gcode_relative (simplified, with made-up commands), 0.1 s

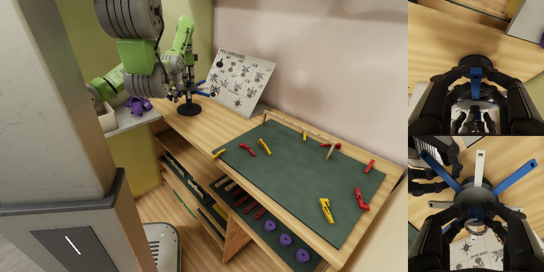R 559 -317 169, 0 0 -100, 99 12 0, 28, tips 18 -22 147, 18 22 147, -18 22 146, -18 -22 147. L 486 -247 118, 32 -30 -90, 68 73 0, 14, tips 18 15 147, 18 -15 146, -18 -15 146, -18 14 146. Base. Camera -445 -316 558, 80 -7 -60, -8 -100 0

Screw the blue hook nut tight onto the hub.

T1 G91 G1 X0.0 Y0.0 Z0.0 A0.0 B0.0 C0.0 S17.3
T1 M100 (thumb) 0.0 1.2 0.0
T1 M100 (index) 0.0 -1.5 0.0
T1 M100 (middle) 0.0 -3.6 0.0
T1 M100 (ring) 0.0 1.5 0.0
T2 G91 G1 X0.0 Y0.0 Z0.0 A0.0 B0.0 C0.0 S14.6
